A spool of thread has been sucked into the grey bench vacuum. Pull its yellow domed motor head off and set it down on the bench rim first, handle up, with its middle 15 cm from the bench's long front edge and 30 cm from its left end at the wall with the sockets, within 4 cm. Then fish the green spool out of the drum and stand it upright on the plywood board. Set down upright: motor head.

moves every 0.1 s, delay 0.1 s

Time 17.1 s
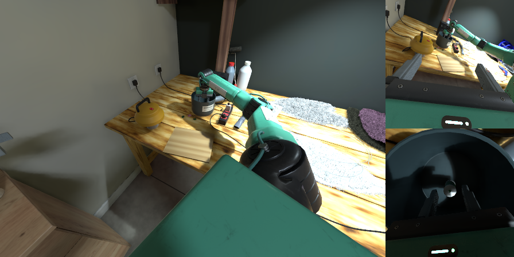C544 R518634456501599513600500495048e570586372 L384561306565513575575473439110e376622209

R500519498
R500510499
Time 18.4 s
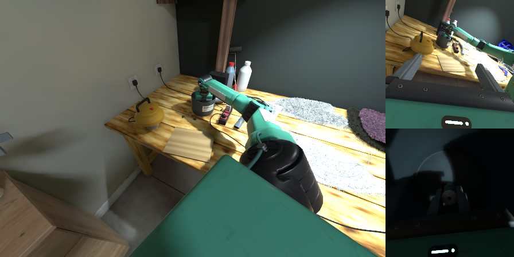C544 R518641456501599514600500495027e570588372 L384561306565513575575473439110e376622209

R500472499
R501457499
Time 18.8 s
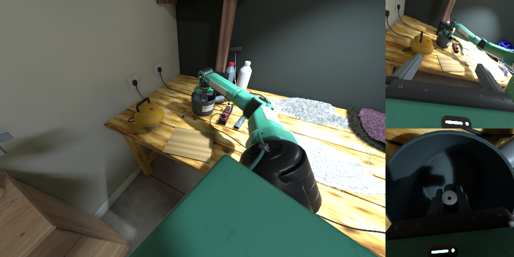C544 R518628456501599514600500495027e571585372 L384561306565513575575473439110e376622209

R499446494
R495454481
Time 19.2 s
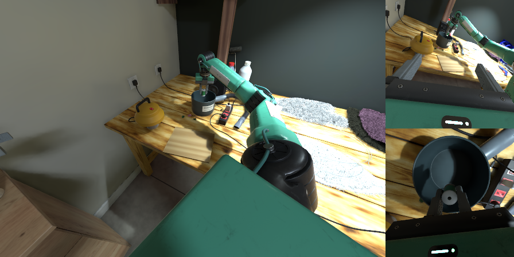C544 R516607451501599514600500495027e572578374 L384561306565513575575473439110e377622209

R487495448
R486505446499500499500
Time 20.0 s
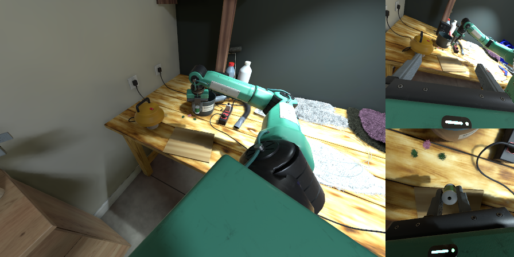C544 R504614408501599514600499495027e588576367 L384561306565513575575473439110e376622209

R487524452
R486524451
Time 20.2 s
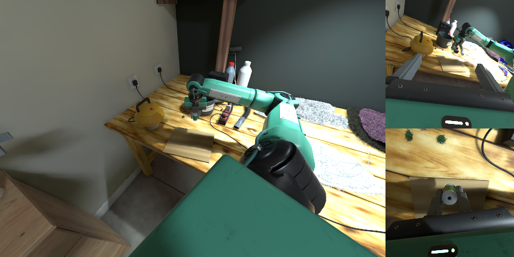C544 R501620398501599514600500495027e589577366 L384561306565513575575473439110e376622209

R487525454500500500500
R490527465
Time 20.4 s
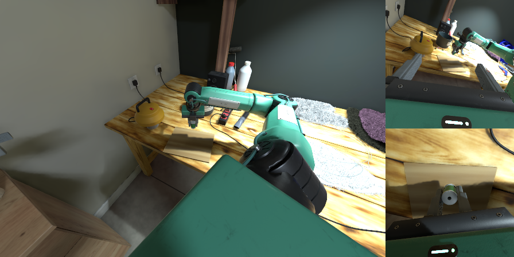C544 R498626387501599514600500495027e589579366 L384561306565513575575473439110e376622209

R494527477
R497524488
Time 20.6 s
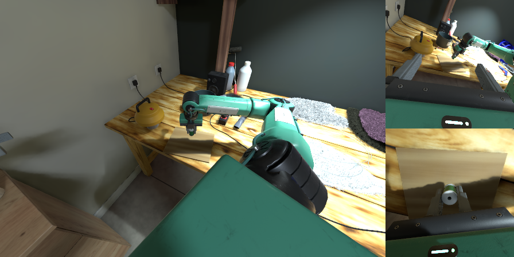C544 R496632381501599514600500495027e588582365 L384561306565513575575473439110e376622209

R499519495
R500513499
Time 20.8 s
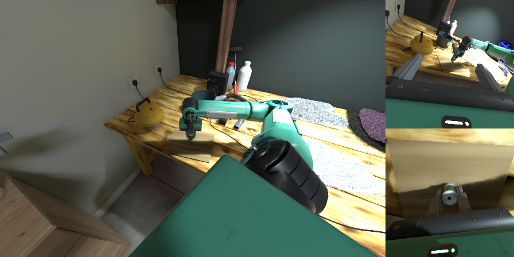C544 R496637379501599513600500495027e587584365 L384561306565513575575473439110e376622209

R501508499
R500503499
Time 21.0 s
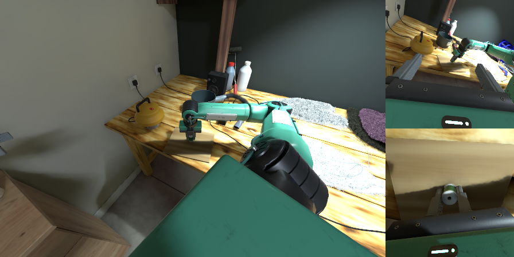C544 R496640379501599513600500495027e587585365 L384561306565513575575473439110e376622209

R500500499
hold
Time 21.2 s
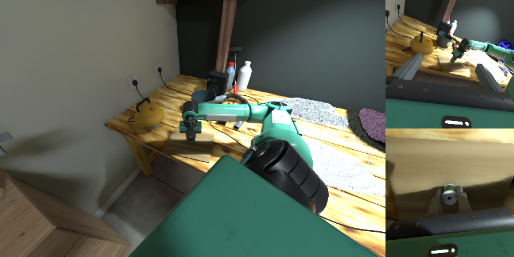C544 R496641379501599514600500495027e587586364 L384561306565513575575473439110e376622209

hold
R501499499500500500524
hold
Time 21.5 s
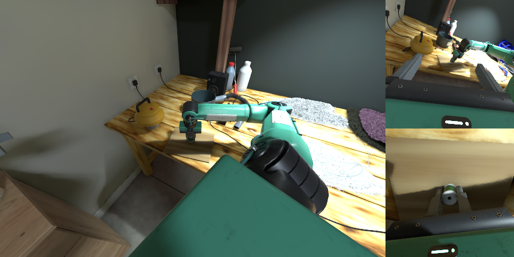C544 R496641379501599514600500495027e587586364 L384561306565513575575473439110e376622209

hold
hold
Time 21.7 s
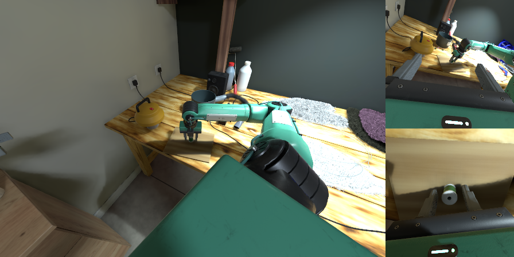C544 R496641379501599513600500495051e588586364 L384561306565513575575473439110e376622209

R500493498
R500483497
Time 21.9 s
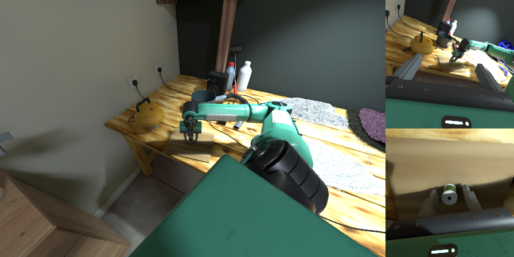C544 R496641379501599513600500495051e588586364 L384561306565513575575473439110e376622209

R500471496502500501500
R501461496506500502500
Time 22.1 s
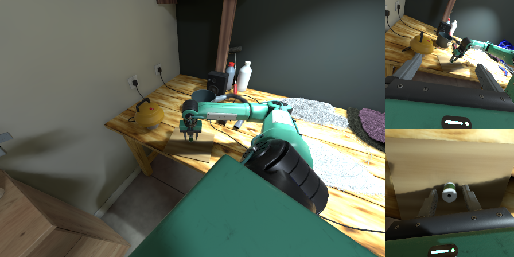C544 R496637378501599513600500495051e588585365 L384561306565513575575473439110e376622209

R501458497509500504500
R502460499512501505500
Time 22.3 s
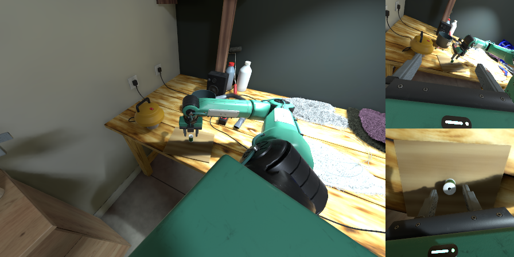C544 R496629378499598517600502495051e588582365 L384561306565513575575473439110e376622209

R502467500512501505500
R501477500510500504500
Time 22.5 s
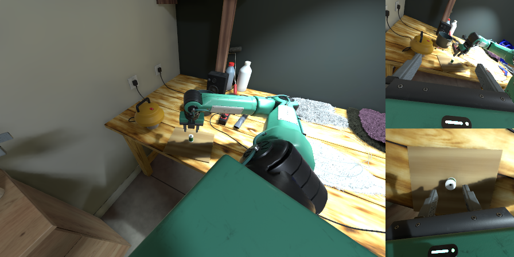C544 R496620378496596526600506495051e590578365 L384561306565513575575473439110e376622209

R501487499506500503500
R500494499
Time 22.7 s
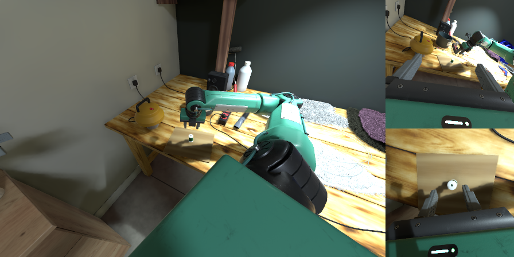C544 R496615378493594533599509496051e592575365 L384561306565513575575473439110e376622209

hold
hold
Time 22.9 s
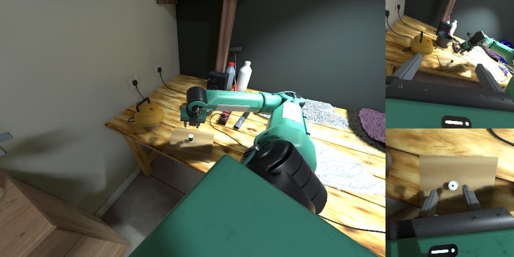C544 R496614378491593535599511496051e593574364 L384561306565513575575473439110e376622209

hold
hold
hold
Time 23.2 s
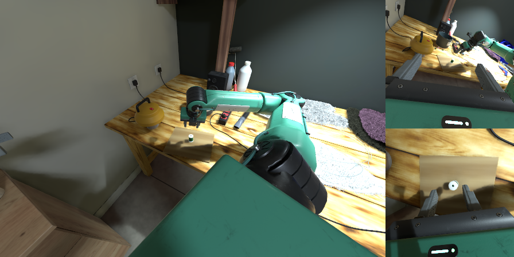C544 R496614378491593535599511496051e592574364 L384561306565513575575473439110e376622209

hold
R501500499
hold
R500499499
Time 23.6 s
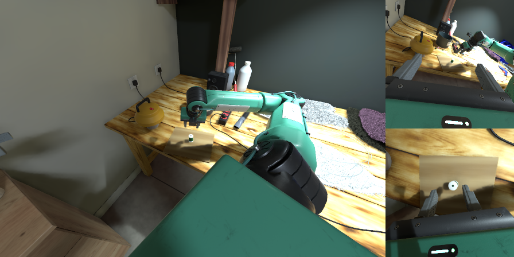C544 R496614378491593535599511496051e593574364 L384561306565513575575473439110e376622209

hold
hold
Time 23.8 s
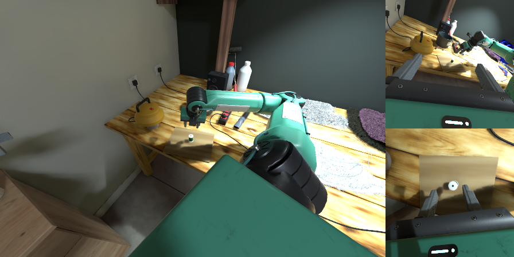C544 R496614378491593535599511496051e593574364 L384561306565513575575473439110e376622209

hold
hold
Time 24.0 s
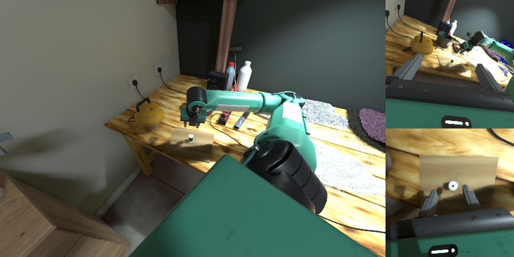C544 R496614378491593535599511496051e593574364 L384561306565513575575473439110e376622209

hold
hold
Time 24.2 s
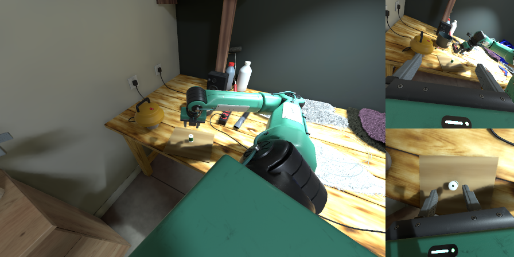C544 R496614378491593535599511496051e592574364 L384561306565513575575473439110e376622209

hold
hold
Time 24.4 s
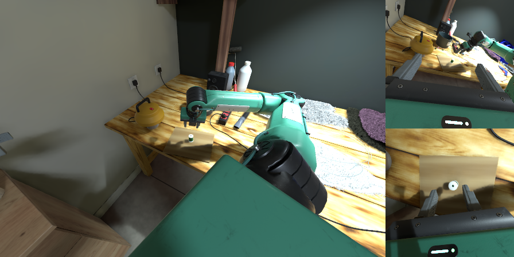C544 R496614378491593535599511496051e592574364 L384561306565513575575473439110e376622209

hold
hold
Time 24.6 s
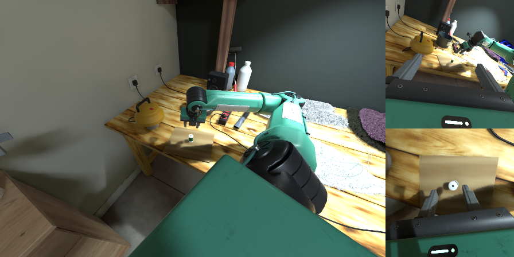C544 R496614378491593535599511496051e592574364 L384561306565513575575473439110e376622209

done
